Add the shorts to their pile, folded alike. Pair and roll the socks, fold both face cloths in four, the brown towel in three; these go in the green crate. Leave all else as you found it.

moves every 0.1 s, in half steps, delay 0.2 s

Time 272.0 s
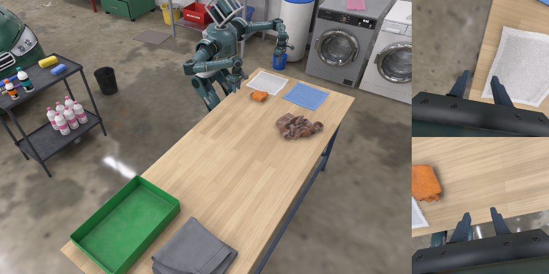C544 R538803685500600500440500420042e462756685 L629813783500600499442499418046e633768857

hold
hold
hold
L500500500
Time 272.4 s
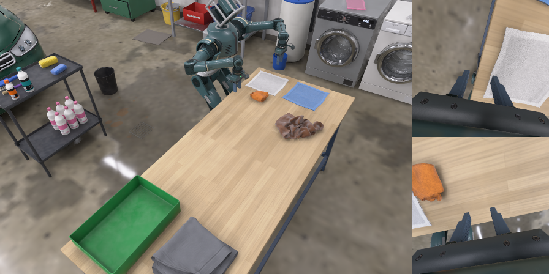C544 R538804686500600500440500420042e463756686 L630813784500600499442499418046e634768859

hold
hold
R500496500 L500496500
R500486500e500486500 L500486500e500486500
R500472500e500470500 L500472500e500470500
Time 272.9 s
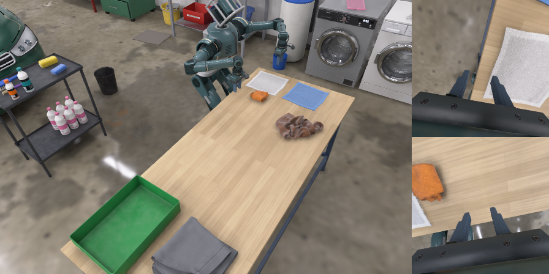C544 R538803686500600500440500420042e463756686 L630813784500600499442499418046e634768859

R500458500e500458500 L500458500e500458500
R500450500e500456500 L500450500e500454500
R500450500e500456500 L500448500e500454500
R500454500e500456500 L500454500e500456500
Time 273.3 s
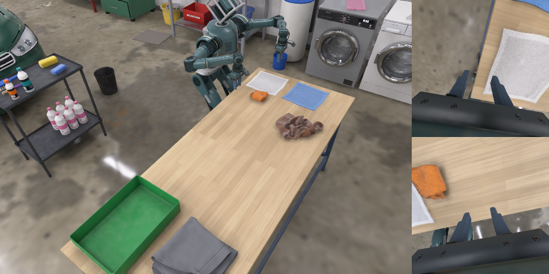C544 R538796686500600500440500420042e463751686 L630806784500600499442499418046e634763859

R500456500e500456500 L500456500e500458500
R500454500e500456500 L500456500e500456500
R500458500e500458500 L500460500e500458500
R500458500e500458500 L500458500e500458500
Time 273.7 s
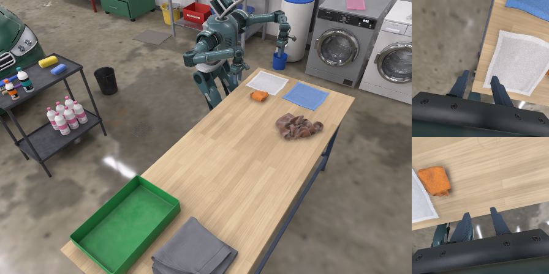C544 R538786686500600500440500420042e463741686 L630795784500600499442499418046e634753859

R500460500e500458500 L500460500e500458500
R501462502e500458500 L500462500e500460500
R500470500e500462500 L500470500e500464503
R500482500e500474500 L500482500e500476503
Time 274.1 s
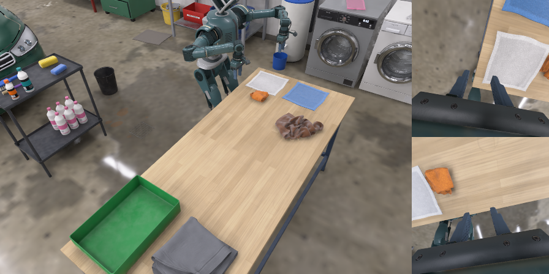C544 R538777686500600500440500420042e463732686 L630786784500600499442499418046e634744859

hold
hold
hold
hold
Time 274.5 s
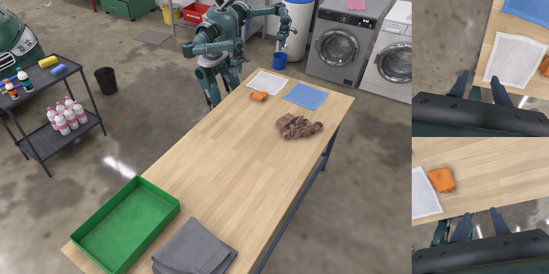C544 R538774686500600500440500420042e463726686 L630783784500600499442499418046e634738859

R515504506500506500500 L502504496500506500500
R528510511500514500500 L504510489500514500500
R538514514500518500500 L508514484500518500500
R542516516500518500500 L508512484500520500497
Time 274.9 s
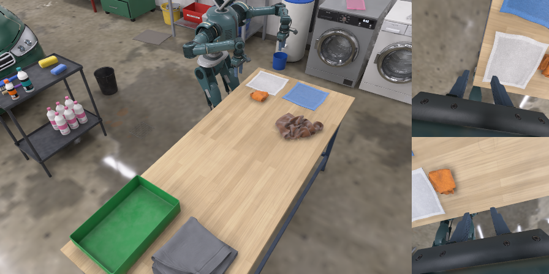C544 R540774687500600500437500422042e464726686 L630784784500600499440499420046e634739859

R544518519500520500500 L508514484500522500500
R546520518500522500500 L508516481500524500500
R549520518502524499500 L508518481500524500500
R553522520502526499500 L507518480499526498500
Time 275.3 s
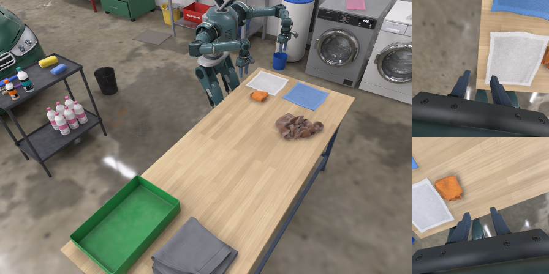C544 R549778690499600500426499432042e473723684 L632787780500600500428499431043e634740855

R553522520499528498500 L509520478499528498500
R554526522499528498497e558486501 L510522477500530500497
R557526522500530500500e561492501 L509524478500530500500
R557526522500530500500e562498503 L509524478500530500500
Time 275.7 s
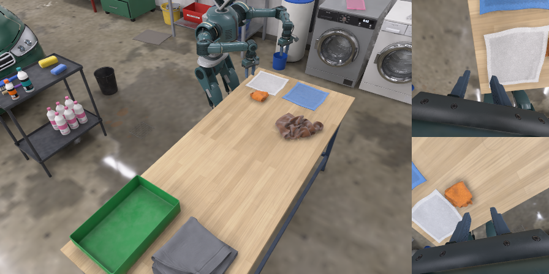C544 R561783695500600500414500449042e485722683 L634791775500600499415500447043e634742851

R555530523502532499500e559502505 L509524478500532500500
R556530521500532497500 L509524478499534498500
R556530521499534498500 L508524477499534498500
R554532522500534500500 L509526478500534500497
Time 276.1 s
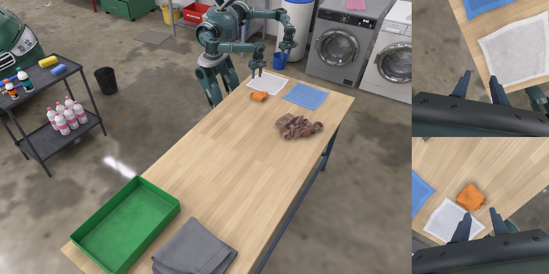C544 R573790700500600500405500470039e499721684 L636796771500600500405499468040e634744847

R553534520502534499500 L507528480500536500500
R550534520502534499497 L506528478500536500500
R547532519499534498500 L504526479499536498500
R545532516499534498500 L506526481499536498500
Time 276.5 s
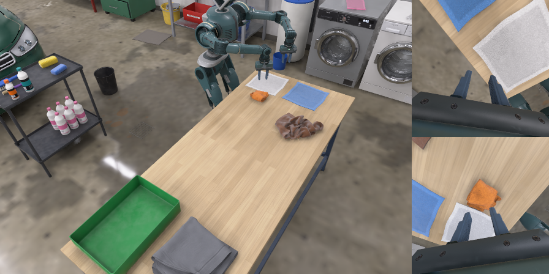C544 R585797704500600501400500496039e512723687 L637802766499600500400499495037e634747842

R543534517500532500500 L504528482500532500500
R540534517501528502500 L504528482501526502500e496504481
R538534514501522502500 L502528483501524502500
R535534514501520502500 L502526483500520500497
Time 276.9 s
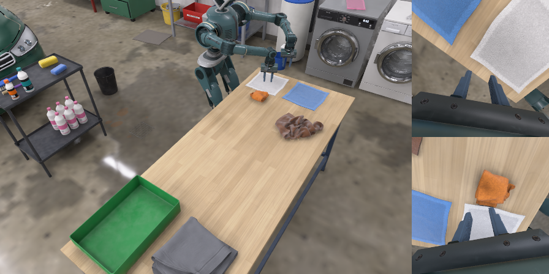C544 R594804708499600500402499520036e523727690 L638808762499600500402499520037e633749837

R534534515500520500500 L502528483501518502500
R532532513500518500500 L504524485501518502500
R530530510501516502500 L500524487500518503500
R527530510501516502497 L500524487498516501500
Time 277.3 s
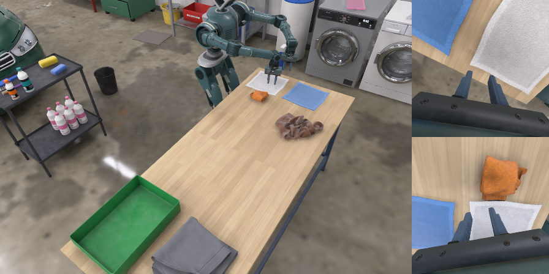C544 R602812711499600501406498535036e532732695 L639814758498600501406498535034e631751832

R523530510501516502500 L500524487500516500500
R522528509501516502500 L500522490501516502500
R520526507500514500500 L500520490501514502500
R518526507500514500500 L500520490501512502500
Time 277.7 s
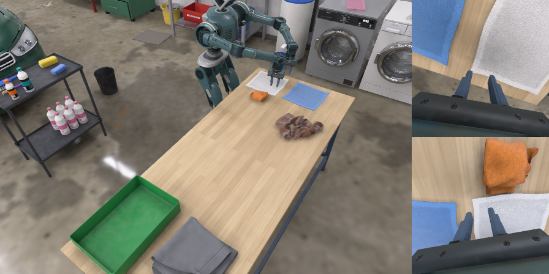C544 R608818714497600502411496546033e538737700 L639819756497600502411497546034e630754829

R515524506500512500500 L500518493500512500500
R514522505501512502500 L498516494498512501500
R511520504501510502500 L501514494500510500500
R511516504500508500500 L501514494501508502500
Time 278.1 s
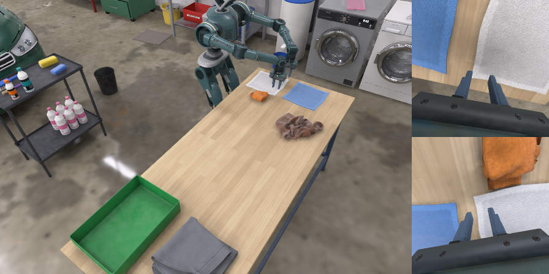C544 R611824715497600503417496555033e543741704 L639823754496600503416496555034e628756826

L498508497501506502500
R502502499500502500500
R500500500
hold
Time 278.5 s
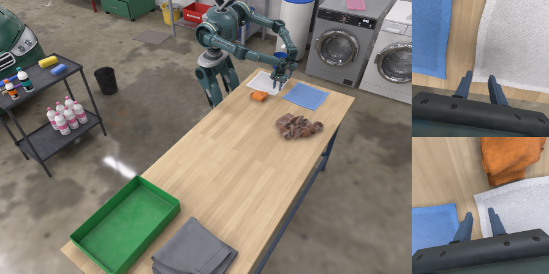C544 R613826716496600503419495559033e545744706 L639826753495600503420494559034e627757824

R500502500 L502502499
R498510501 L503510500
R496520501 L503520500
R494528502498500501500e508508507 L506528501
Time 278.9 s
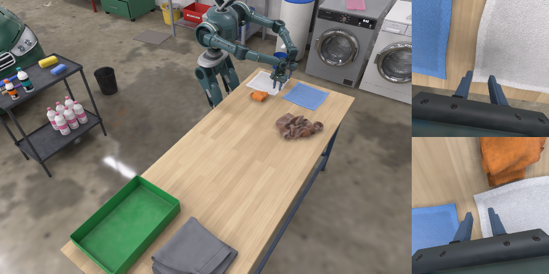C544 R613827716496600503420495559033e545744706 L639826753496600503420495559034e627757824

R494532502 L506532498499500498500
R497530502 L504530499
R497526502 L503524500
R498514501 L502512499
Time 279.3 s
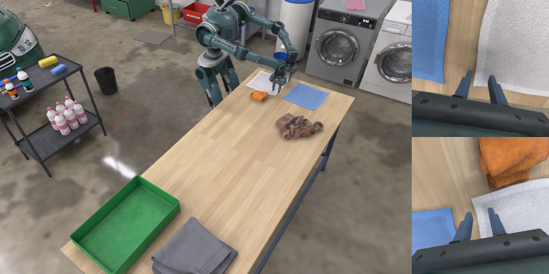C544 R612833716496600503420495559033e546746707 L640832753496600503420495559034e626760823

R498504501
hold
hold
hold
R500502500 L501502502
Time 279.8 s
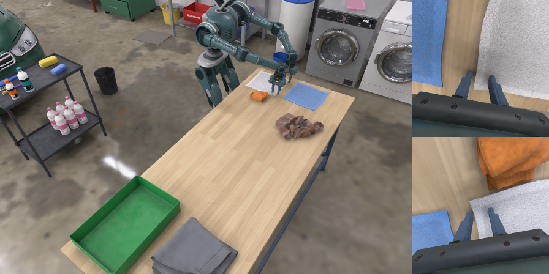C544 R611835717496600503420495559033e546748708 L640834753496600503420495559034e626761822

R500504500 L500504500
R500506500 L500506500
R500506500 L500506500
R500506500 L500506500
R500506500 L500508500
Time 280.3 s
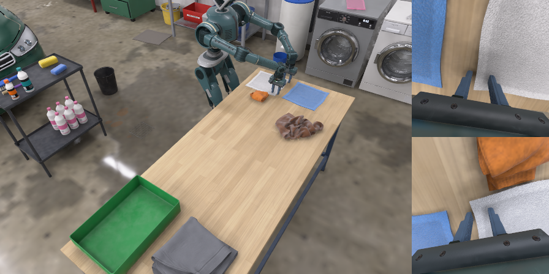C544 R611836717496600503420495559033e546749708 L640835753496600503420495559034e626762822

hold
hold
L500506500
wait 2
R498506501500500500495 L498506501500500500494
R497506502
R497504502500500500491 L497506502500500500492
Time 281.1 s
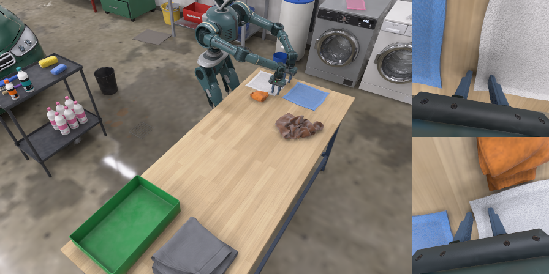C544 R611836717496600503420495559033e546749708 L640835753496600503420495559034e625762822

R497506502 L497506502
R496506501500500500494 L498506504500500500494
R496504501 L496506505
R497506500500500500495 L498506504500500500495
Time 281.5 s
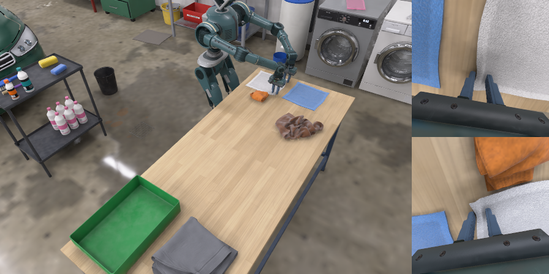C544 R611836717496600503420495559023e546749708 L640835753496600503420495559022e625762822

R497506502 L498506504
R497506502499500498494 L498506504499498498494
hold
R499506498500500500500 L501506502500500500500
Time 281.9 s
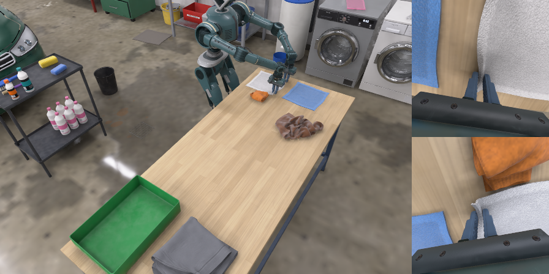C544 R610836718496600503419495559012e545748707 L639835754496600503420495560012e626762823

hold
hold
L501506502502500499490
hold
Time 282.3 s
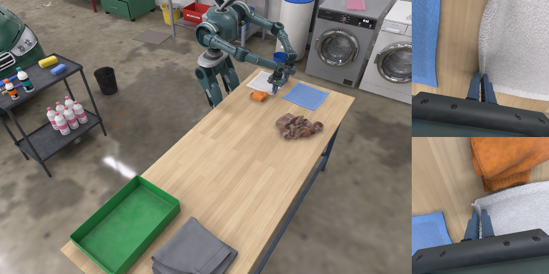C544 R610836718496600503419495559006e545748707 L638835754496600502420495559005e626762824

L503508500500500500500
hold
L501506502
hold
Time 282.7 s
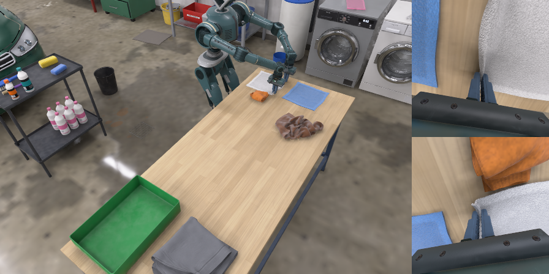C544 R610836718496600503419495559006e545748707 L638835754496600503420495559004e626762824

R500508500
hold
R499506498
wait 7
R500508500
hold
hold
R499506498
hold
hold
hold
R500508500
hold
hold
R499506498
hold
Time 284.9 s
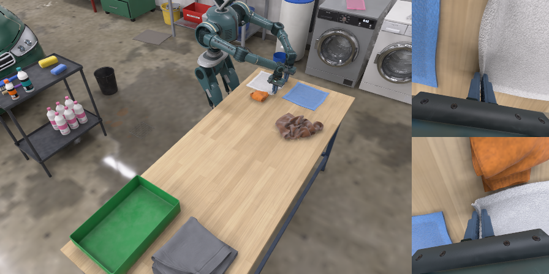C544 R610836718496600503419495559006e545748707 L638835754496600502420495559004e626762824

hold
hold
hold
R500508500
hold
hold
hold
R499506498
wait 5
R500508500
hold
hold
R499506498
hold
hold
hold
hold
R500508500
hold
hold
hold
hold
R499504498499500498500 L501504502499500498500
R499500498498500497500 L501500502499500496500
R497496500496500495500 L498494501499500496500
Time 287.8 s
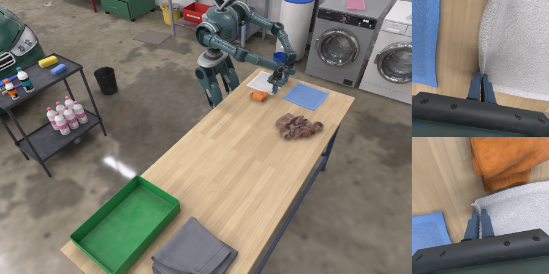C544 R610836718496600503419495559006e545748707 L638835754496600502420495559004e626762824

R496492501496500495500 L498490501496498495500
R497486502496500495490 L497488502496500495500
R497484502496500495500 L497486502495500494500
R495484504494500495500 L495482504495500494500
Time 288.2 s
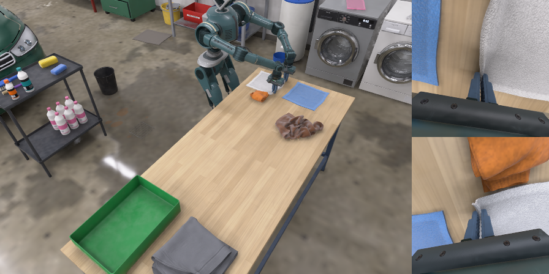C544 R609835718499600501419499559006e543745704 L638834754499600501419499559004e627761827

R494482502494502492500 L492480503494500492500
R492480506493500490500 L492478506493500490500
R489476508492500489500 L489478508492500489500
R486474511489500486500 L486474511489498486500
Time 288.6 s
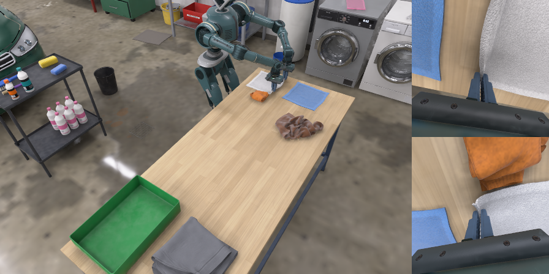C544 R608831719504600497420505559004e541742703 L637830755504600497420505559004e629760830

R482472513489500486500 L482472513489500486500
R481474514489500486500 L481472514489500486500
R479474516489500486500 L479476516489500486500
R478478517488500484500 L478478517488500484500
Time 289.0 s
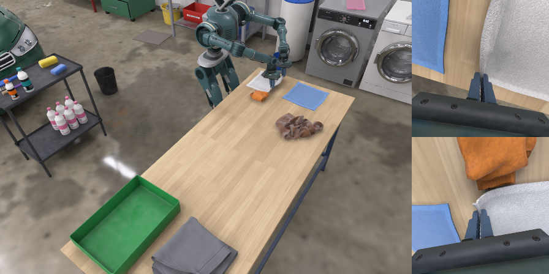C544 R605826721513599490421517558004e538734699 L634825757514599490421517558004e631757836

R476480518487500482500 L476478518488500481500
R473480520486500481500 L473480520487500480500e505490526
R468482521486500481500 L471482522486500481500
R467484522486500481500 L468484524486500481500
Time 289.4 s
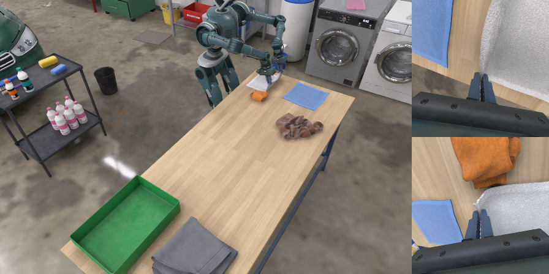C544 R600821725525595481423531556004e535728698 L629820761526595482424532556004e632756843

R468486524486502481500e504490505 L468486524486500481500
R470492523486502481500 L470492523487500482500
R472496523487500482500 L471496522488500484500
R473500520489500486500 L473500520489498486500
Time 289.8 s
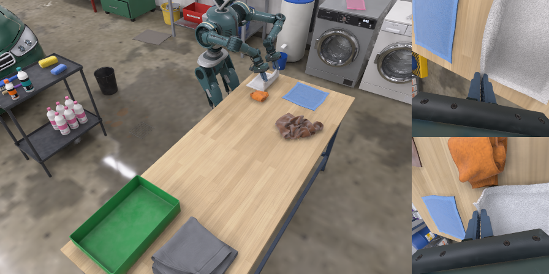C544 R593817729539588471429548552004e533725697 L622816766539588471430548552004e633755848

R474504519492500489500 L474504519490498487500
R476510518493500490500 L476508518494500489500
R478512517493500490500 L478512517494500489500
R478514514491500492500 L478514517493500490500
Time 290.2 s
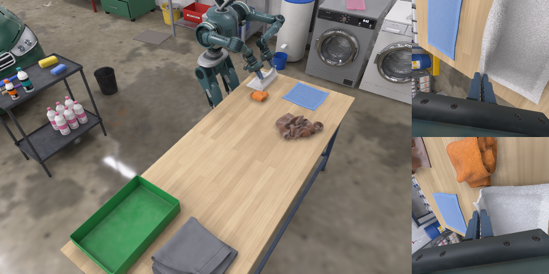C544 R587817734548580465435560548004e535727698 L616816770548580465435560547004e632759850

R480516513492500493500 L479516516494500492500
R482518513494500492500 L482516513495500494500
R484518512495500494500 L484516512495500494500
R486516511495500494500e516520515 L486516511495500494500e496512495
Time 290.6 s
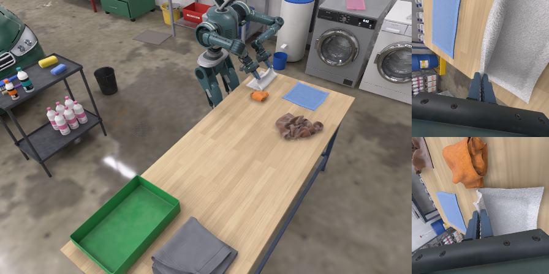C544 R583819738553575461439566544004e539733700 L611818774554575461440566544004e631763851

R486514508495500494500 L487516510495500494500e495512494
hold
R498502501 L498502501
hold
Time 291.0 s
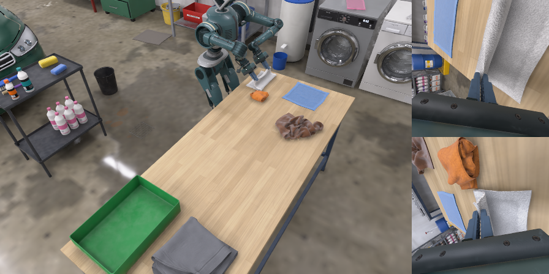C544 R579823740557571458443571542004e542738703 L608822776557571458443571542004e629767850

hold
R495504504 L495504504
R490506507499500498500 L490506507499500498500
R487508510498500497500 L487508510498500497500
R486512511498500497500 L487510510498500497500
